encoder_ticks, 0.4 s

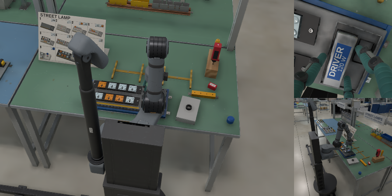R joints 16 -22 6 143 -9 35 116, 426 -21 68, 1 0 -100, 87 -49 0, 71. Torso joints 687. Base. Camera -782 -119 1453, 65 7 -76, 15 -99 3
2233,1794,2119,3678,1950,2445,3368,71,687,0,0,2048

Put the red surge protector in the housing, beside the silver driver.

2257,1801,2068,3620,1910,2565,3311,71,687,0,0,2048
